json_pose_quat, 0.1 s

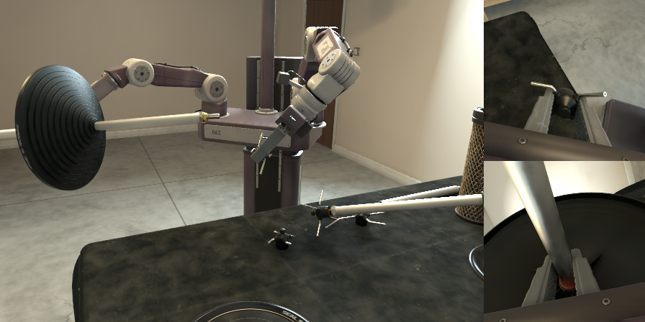R 681 -268 237, 71 71 4, -7 12 -99, 22. L 549 200 189, 13 -63 -77, -99 -11 -8, 28. Camera 1355 500 465, -87 -37 -32, -40 92 0
{"right": {"position": [0.681, -0.268, 0.237], "rotation": [0.683, -0.621, 0.308, -0.231], "gripper": 0.022}, "left": {"position": [0.549, 0.200, 0.189], "rotation": [0.197, 0.691, -0.637, 0.279], "gripper": 0.028}}

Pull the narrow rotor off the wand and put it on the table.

{"right": {"position": [0.680, -0.268, 0.239], "rotation": [0.687, -0.616, 0.309, -0.229], "gripper": 0.000}, "left": {"position": [0.538, 0.206, 0.162], "rotation": [0.129, 0.666, -0.707, 0.197], "gripper": 0.000}}
